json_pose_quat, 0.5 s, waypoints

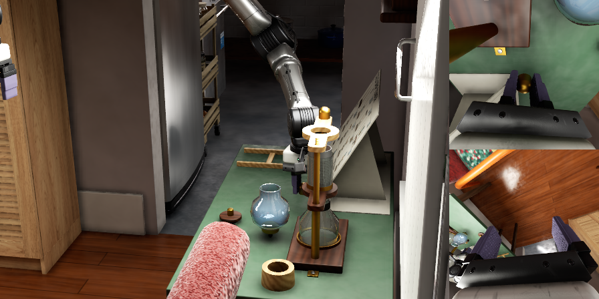R 537 13 379, 0 0 -100, 0 -100 0, 94. L 133 602 76, 0 0 -100, 7 -100 0, 25. Base. Camera 1733 1199 845, -83 -42 -36, -44 90 -3
{"right": {"position": [0.537, 0.013, 0.379], "rotation": [0.000, -1.000, 0.000, 0.000], "gripper": 0.094}, "left": {"position": [0.133, 0.602, 0.076], "rotation": [0.002, -0.999, -0.035, -0.001], "gripper": 0.025}, "base": [0.000, 0.000, 0.000]}

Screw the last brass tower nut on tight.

{"right": {"position": [0.537, 0.012, 0.379]}, "left": {"position": [0.141, 0.590, 0.273], "rotation": [0.001, -0.973, -0.230, -0.003], "gripper": 0.013}}
